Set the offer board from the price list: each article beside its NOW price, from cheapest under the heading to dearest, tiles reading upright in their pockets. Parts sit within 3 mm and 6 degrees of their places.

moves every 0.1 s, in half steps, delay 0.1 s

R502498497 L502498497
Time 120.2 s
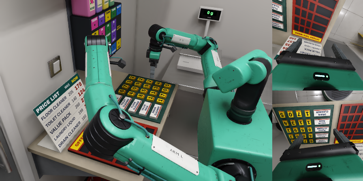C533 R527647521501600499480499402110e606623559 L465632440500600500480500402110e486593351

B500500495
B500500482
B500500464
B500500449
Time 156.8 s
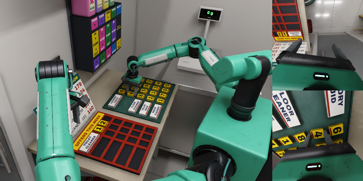C533 R500704551500600500409500540043e589621552 L444632388500600500448500415110e473609306

R501474498500500500490
R499452494500500500490
R488450469
R474464438500498500500e467476480
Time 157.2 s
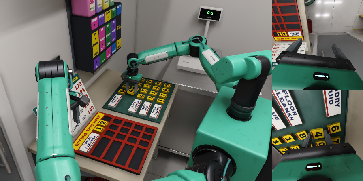C533 R500698550500600500409500541043e589619552 L444632388500600500448500415110e473609306

R459478414e446478472
R452484404500496500500e437484468
R451490398e434490465
R452494397e432494461
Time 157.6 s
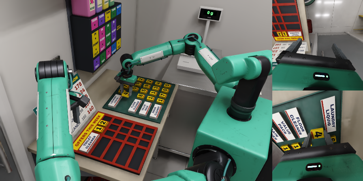C533 R490694533501600500408500538043e581614547 L444632388500600500448500415110e473609306

R454496398499498502500e431496458
R454500398499496502500
R453502400500496500500
R453506400500496500500
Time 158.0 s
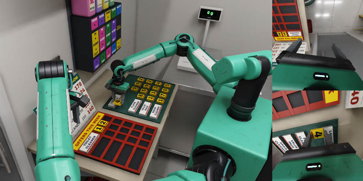C533 R480694512500600500407500537043e567613539 L444632388500600500448500415110e473609306

R455510406
R462514417499498502500e441508448
R472512437e454508458
R483510460499498502500
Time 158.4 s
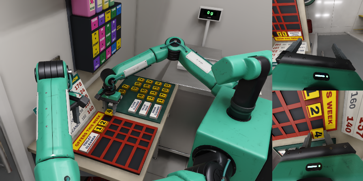C533 R470696493501600500406500535043e553614528 L444632388500600500448501415110e473609306

R493506482
R499502494
hold
hold
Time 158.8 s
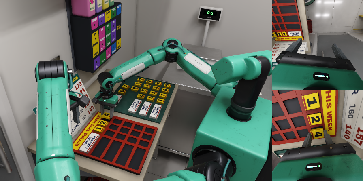C533 R468698489500600500406500534043e549615525 L444632388500600500448500415110e472609306

R504508501
R504520501
R503524502
R502516501
R502508501502500501500
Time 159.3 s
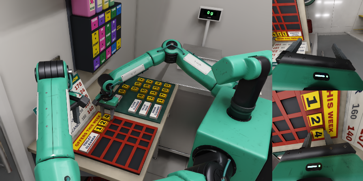C533 R468701489500600500406500534043e549617525 L444632388500600500448501415110e473609306

hold
R504500501
hold
R504500501500500500510
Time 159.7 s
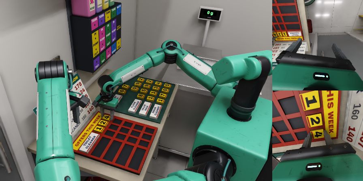C533 R468702489500600500406500534043e548617525 L444632388500600500448501415110e473609306

R503500502500500500506
R502494501
R503474500
R509456502500500500504
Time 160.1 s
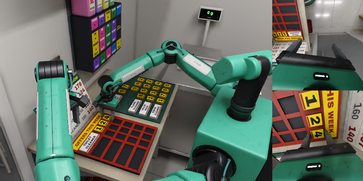C533 R468702489500600500406500534049e548617525 L444632388500600500448501415110e473609306

R537458510
R570472523
R596484532e569472552
R608488536500498500500e579474554
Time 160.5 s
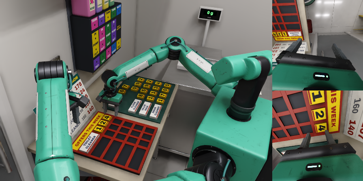C533 R475695491500600500406500534053e555612529 L444632388500600500448501415110e472609306

R611492536e585480554
R611496536e586490552
R611500536e588494549
R612502534e594496545
